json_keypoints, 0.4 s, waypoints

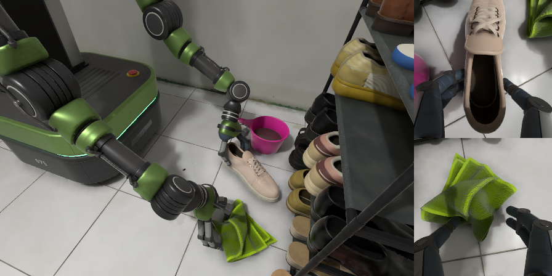R 626 -220 40, 43 -5 -90, -10 -100 1, 81, tips 0 -50 145, 12 49 146, -12 49 146. L 603 50 50, 38 -24 -89, -52 -85 0, 57, tips 0 39 145, 12 -36 146, -12 -35 146. Camera 673 -497 673, -23 68 -70, 94 34 2
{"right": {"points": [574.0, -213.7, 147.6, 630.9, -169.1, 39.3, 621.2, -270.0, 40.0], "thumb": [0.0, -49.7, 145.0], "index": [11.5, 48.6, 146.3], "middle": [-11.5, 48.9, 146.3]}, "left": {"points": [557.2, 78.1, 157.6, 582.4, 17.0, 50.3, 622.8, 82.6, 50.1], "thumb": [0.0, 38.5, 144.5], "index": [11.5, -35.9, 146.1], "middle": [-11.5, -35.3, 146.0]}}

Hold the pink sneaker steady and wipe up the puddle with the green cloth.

{"right": {"points": [538.3, -210.0, 193.7, 595.7, -156.0, 85.1, 584.6, -275.6, 86.1], "thumb": [0.0, -59.4, 145.0], "index": [11.5, 58.2, 146.3], "middle": [-11.5, 58.5, 146.3]}, "left": {"points": [556.4, 77.8, 158.0, 580.6, 14.3, 50.6, 624.2, 86.0, 50.8], "thumb": [0.0, 42.4, 144.6], "index": [11.5, -40.2, 146.2], "middle": [-11.5, -39.6, 146.0]}}
